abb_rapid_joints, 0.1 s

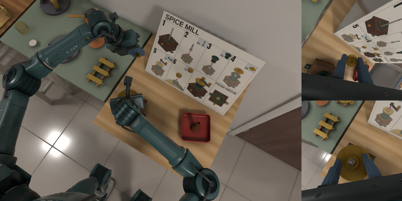R joints 72 7 -73 95 -127 81 39, 486 110 161, 39 35 -85, 67 -74 0, 50. L joints 83 31 -66 66 -93 77 57, 644 158 221, 30 -41 -86, 36 -79 50, 25. Torso joints 418. Base. Camera 304 -106 927, 27 17 -95, 52 -86 0
T_ROB_R: MoveAbsJ [72.2,7.2,-73.1,94.8,-127.5,80.7,39.1], vmax, fine, tool0;
T_ROB_R: g_MoveTo 50.1;
T_ROB_L: MoveAbsJ [82.6,31.5,-66.1,65.7,-92.8,77.4,57.2], vmax, fine, tool0;
T_ROB_L: g_MoveTo 24.6;
Set_torso [417.9];
Set_base [0.0,0.0,0.0];

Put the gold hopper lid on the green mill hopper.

T_ROB_R: MoveAbsJ [75.1,8.4,-70.2,96.8,-123.0,83.3,36.7], vmax, fine, tool0;
T_ROB_L: g_MoveTo 15.4;
Set_base [-0.1,0.0,0.0];
